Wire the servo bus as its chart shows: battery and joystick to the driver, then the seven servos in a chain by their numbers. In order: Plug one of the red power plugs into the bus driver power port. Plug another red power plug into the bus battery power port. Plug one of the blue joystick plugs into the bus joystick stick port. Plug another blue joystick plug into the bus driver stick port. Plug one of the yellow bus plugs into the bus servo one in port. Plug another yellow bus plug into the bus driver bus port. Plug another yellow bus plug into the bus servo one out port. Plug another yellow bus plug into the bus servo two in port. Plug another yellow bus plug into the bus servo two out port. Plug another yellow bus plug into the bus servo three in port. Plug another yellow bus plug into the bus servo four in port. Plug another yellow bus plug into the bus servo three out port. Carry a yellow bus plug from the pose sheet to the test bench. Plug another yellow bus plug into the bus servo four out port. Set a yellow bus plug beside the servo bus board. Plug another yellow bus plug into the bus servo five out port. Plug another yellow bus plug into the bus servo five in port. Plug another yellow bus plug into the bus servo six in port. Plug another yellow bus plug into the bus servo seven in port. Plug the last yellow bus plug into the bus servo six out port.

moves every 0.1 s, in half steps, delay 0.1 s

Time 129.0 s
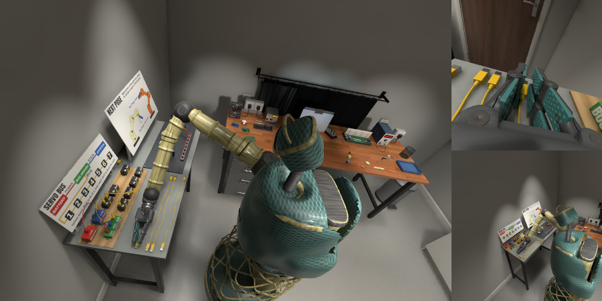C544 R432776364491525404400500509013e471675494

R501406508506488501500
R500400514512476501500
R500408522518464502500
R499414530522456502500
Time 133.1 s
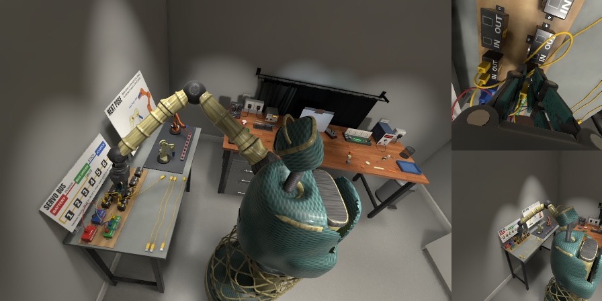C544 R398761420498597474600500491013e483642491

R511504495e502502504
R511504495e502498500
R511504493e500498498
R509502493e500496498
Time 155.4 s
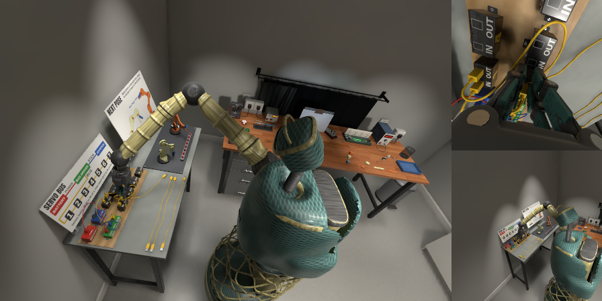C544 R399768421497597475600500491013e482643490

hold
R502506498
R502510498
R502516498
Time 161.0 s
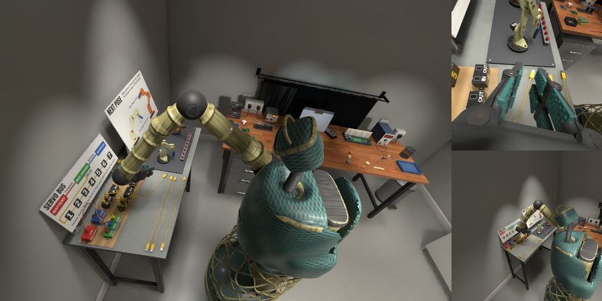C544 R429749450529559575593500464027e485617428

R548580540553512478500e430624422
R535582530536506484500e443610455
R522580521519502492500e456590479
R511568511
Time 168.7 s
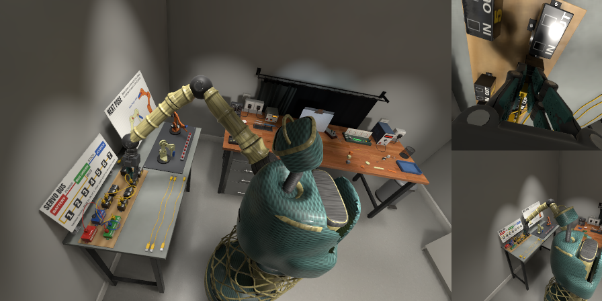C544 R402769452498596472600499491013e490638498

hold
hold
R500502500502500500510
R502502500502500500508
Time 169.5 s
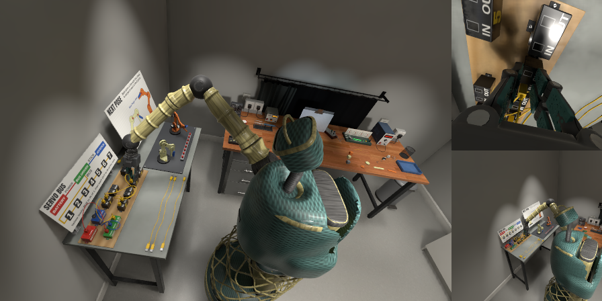C544 R402769452498596473600500491023e490637497

R504432504504500500500
R511398507508500499500
R523390507520500498500e544416463
R544420503537500496500e532404415
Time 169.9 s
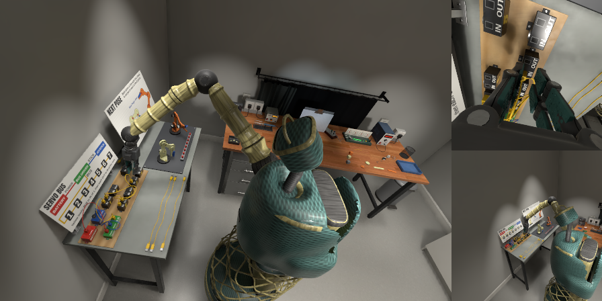C544 R403753454498597477600500491021e496628496

R561456499553500492500e517402367
R573480496567500491500e505418350
R583492495576500490500e497442351
R591496498580500491500e487466364
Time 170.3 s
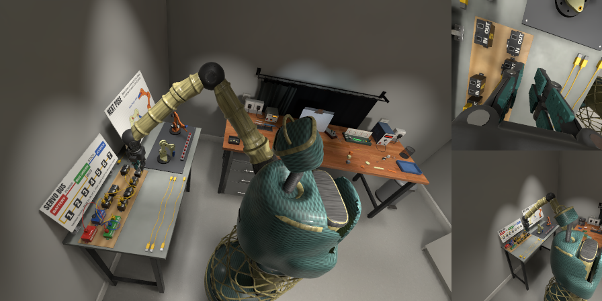C544 R417744454502598517600500491021e501609473

R591500500582500491500e475492380
R587512498582500491500e455520398
R587526496580500491497e431552416
R581544495576500490500e411580430
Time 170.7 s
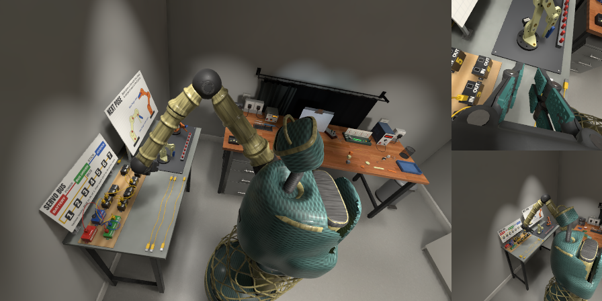C544 R436745454506573568600500490021e497606449

R575560494571500492500e406598407
R565572497561500493500e412608386
R551578498547500493500e424608389
R532578502528500497500e440598427
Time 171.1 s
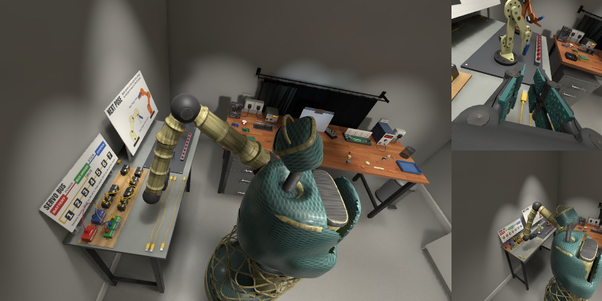C544 R451758454509533594600500491018e480624430

R515578508512500499500e453582467
R507562511
R503540506
R500518500
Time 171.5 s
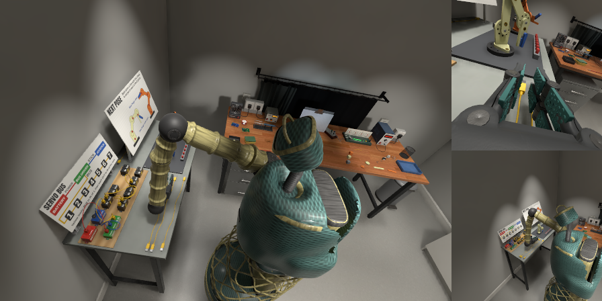C544 R454773455509525596600500490018e469642420

hold
hold
R502504504
R501506506
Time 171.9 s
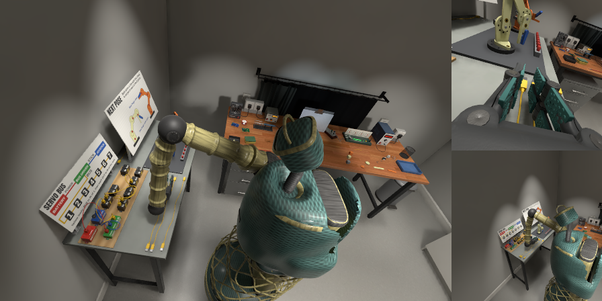C544 R454774455509525596600500490018e468644419

R501510508498500500500
R501512512
R503510510
R503504508
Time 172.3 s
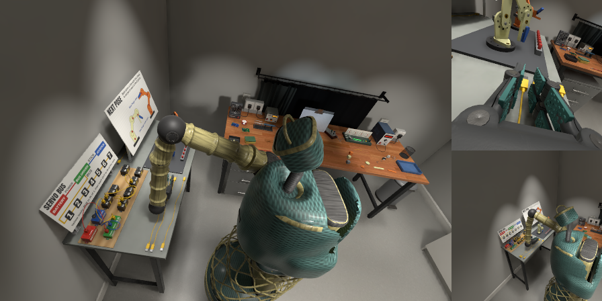C544 R454777458509526596600500490018e467645421

R503500506
R503500510
R501502512e498500516
R501502512
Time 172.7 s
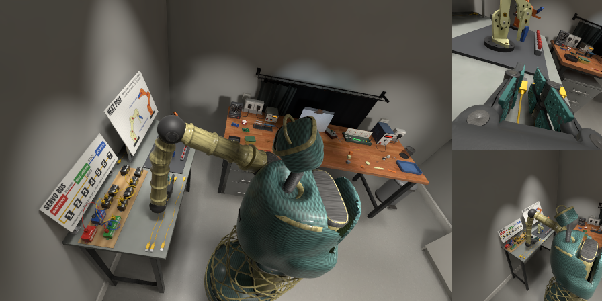C544 R454777460509526596600500490018e467645421

R501502510
R501502506
hold
hold
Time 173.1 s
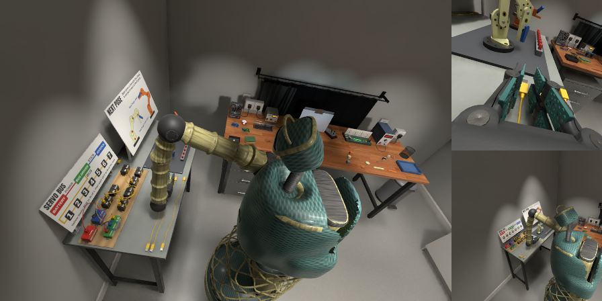C544 R455778461509526596600500490018e467646423

R500500500498500500482
hold
hold
hold
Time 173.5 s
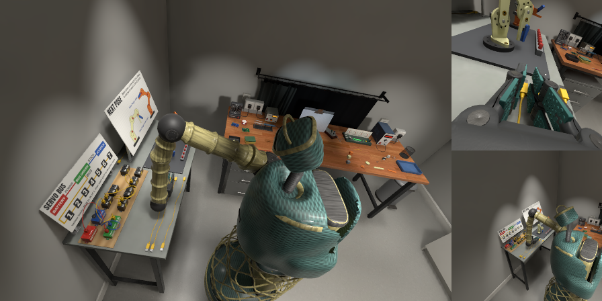C544 R454778461509527596600500490013e467645424

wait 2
R500484500
R500464500
R498432496496500500500e534436516
R495408491488500501500e552406536
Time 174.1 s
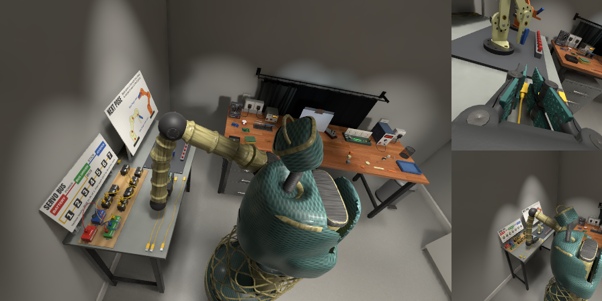C544 R454774461509527596600500491013e469642424

R486398482472502503500e575382569
R479398475457502503500e593376605
R470406466445500506500e603390636
R464414462435500507500e612402629
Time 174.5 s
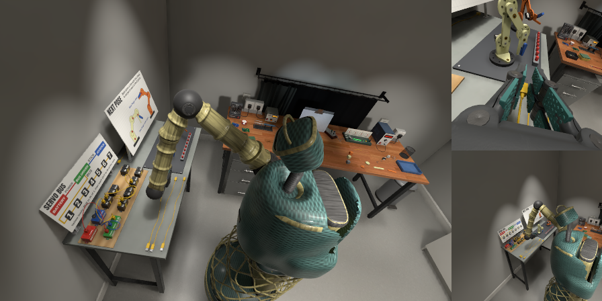C544 R452754458509545589600499491013e484619438

R461434457429502506500e609416589
R457458451425502508500e592436559
R438480447424500510500e560466557
R411494450422500509500e526498569
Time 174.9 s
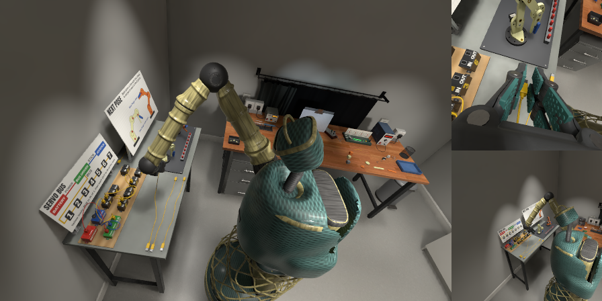C544 R444740448506583556600499490013e505601458

R382502455421500507500e493530578
R360504456422500509500e467556581
R353502461430500510500e450578587
R360502472445502508500e441598592
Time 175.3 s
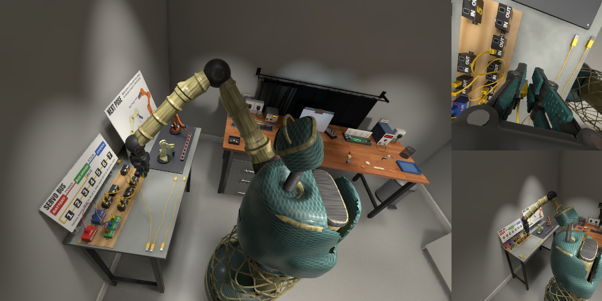C544 R421739438502600504600499491013e505605472

R371512487463502506500e436600565
R379526499481500504500
R394544498494500503500
R406564495
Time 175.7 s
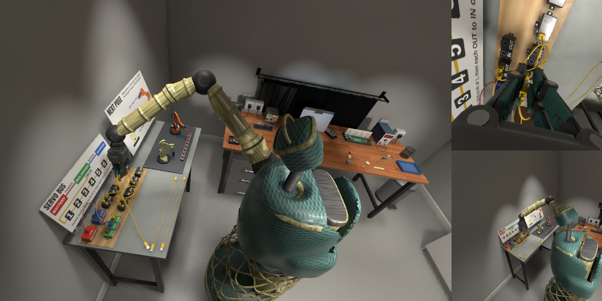C544 R393740434499597476600499491013e491625484

R432578498
R460580502
R484566502
R496544500
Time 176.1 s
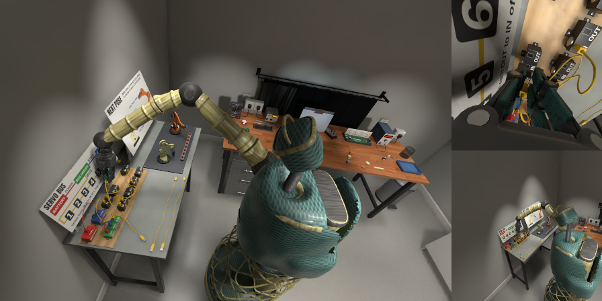C544 R378755434498597475600499491013e479640479

R500524498
R502510498500500500500
R502504500
hold
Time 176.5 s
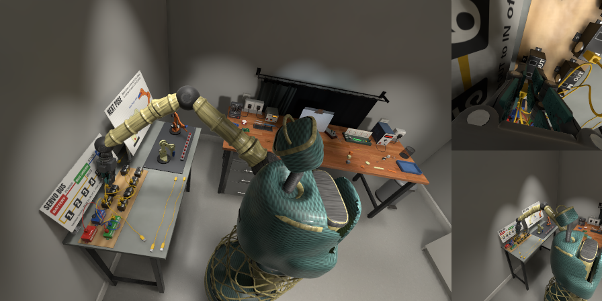C544 R377761434498597475600500491013e477643479

hold
R500502498
R502506500
R504510500498500500500
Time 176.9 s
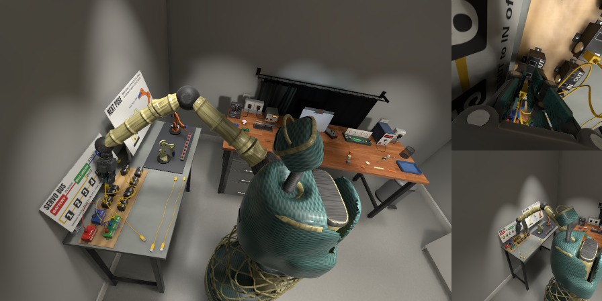C544 R377761434498597475600500491013e476643479

R506510501
R506510501
R504510500
R504510500
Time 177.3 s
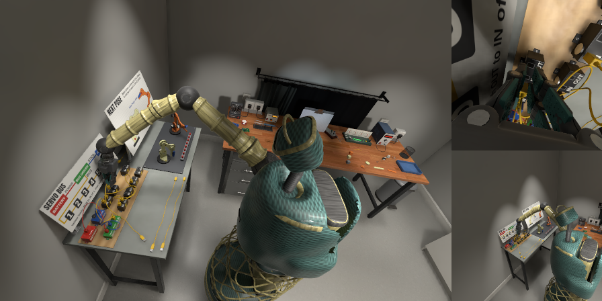C544 R378763434498597474600500491013e476644480

R502510500
R502510500
R500510500
R500510500
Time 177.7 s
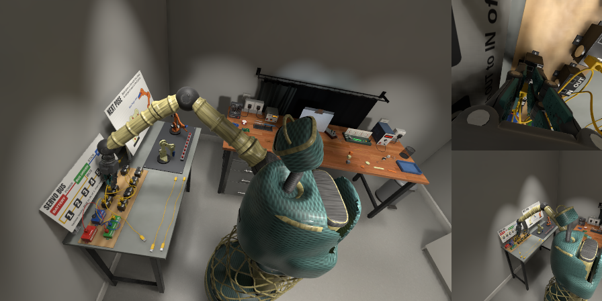C544 R379766435498597474600500491013e476646480

R500512500
R500516500500502500500
R500518500
R500518500500500500500
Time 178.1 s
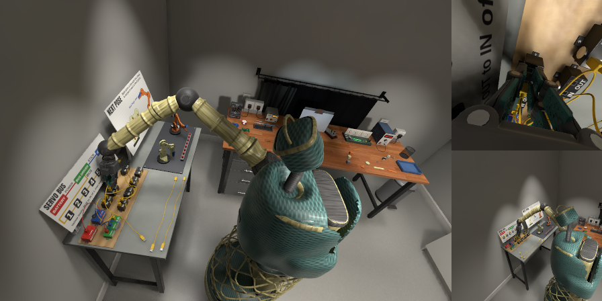C544 R379767435498596473600500491013e475647481

R500522500
R500524500
R500524500
R500526500
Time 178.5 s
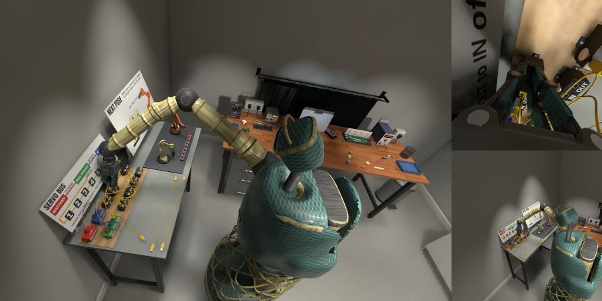C544 R379769435498596472600500491013e475648482

R500530498
R500534498
R498504500502500498500
R498504500504500498500
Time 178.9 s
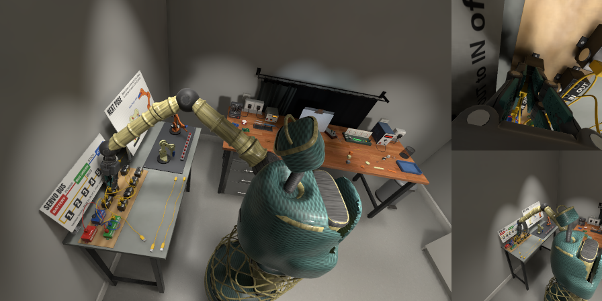C544 R379769435497596471600500491013e475649483

hold
hold
hold
hold
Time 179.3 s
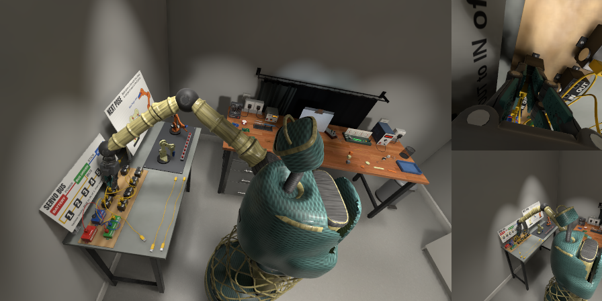C544 R379769435498596472600500491013e475648482

R498502500500500500500
hold
hold
hold
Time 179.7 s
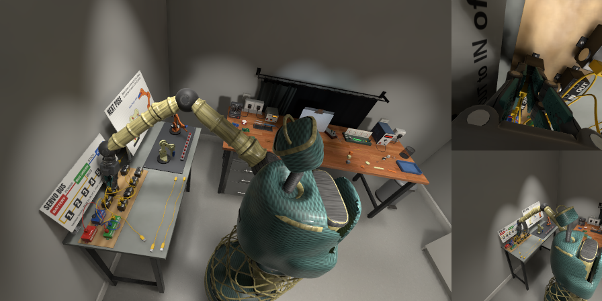C544 R379769435498596472600500491013e475648482

R500500500500500500500
hold
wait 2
R500500498500500500510
R500500498500500500508
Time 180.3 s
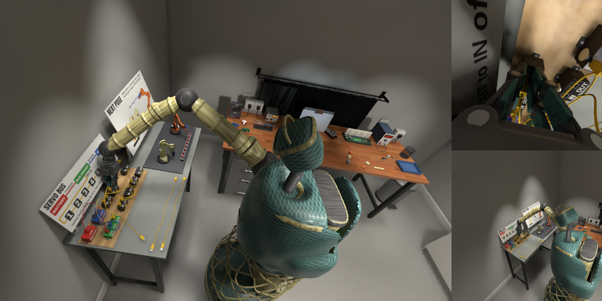C544 R379769435498596472600500491013e475648482

hold
hold
R500496500502500500500
R502476502504502500500
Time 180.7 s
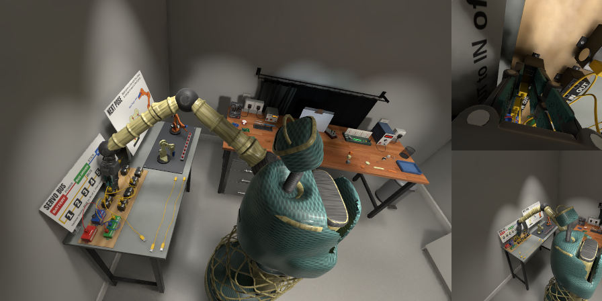C544 R379769435498596472600500491021e475648482

R502450504504502500500
R506412505504506500500
R512388499508512499500
R524404483517528496500
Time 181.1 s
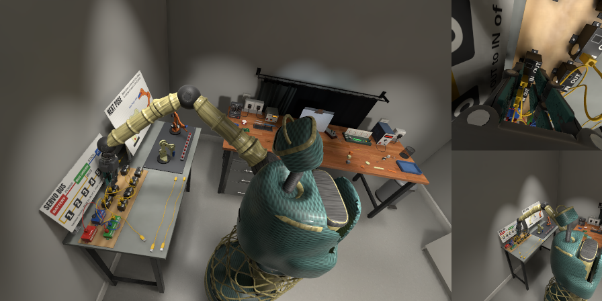C544 R379759436497597474599500489021e479641481

R534442464527546491500
R540476450532558487500
R542492446534562484500
R548500447532564479500
